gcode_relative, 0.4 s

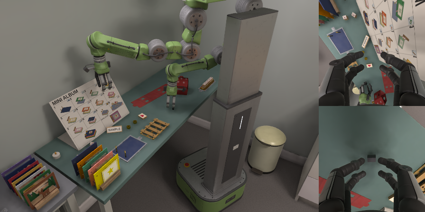R 220 238 39, 4 5 -100, -82 57 0, 29, tips 18 -23 146, 18 22 146, -18 23 146, -18 -23 146. L 255 648 290, 0 0 -100, 100 1 0, 39, tips 18 28 147, 18 -27 146, -18 -27 146, -18 28 146. Base. Camera -874 966 925, 71 -42 -56, -52 -85 -2

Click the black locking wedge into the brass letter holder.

T1 G91 G1 X-0.1 Y0.3 Z-8.3 A0.0 B0.0 C0.0 S32.0
T1 M100 (thumb) 0.0 -4.5 1.4
T1 M100 (index) 0.0 6.6 1.4
T1 M100 (middle) 0.0 5.8 1.7
T1 M100 (ring) 0.0 -5.8 1.6
T2 G91 G1 X0.0 Y0.0 Z0.0 A0.0 B0.0 C0.0 S39.0
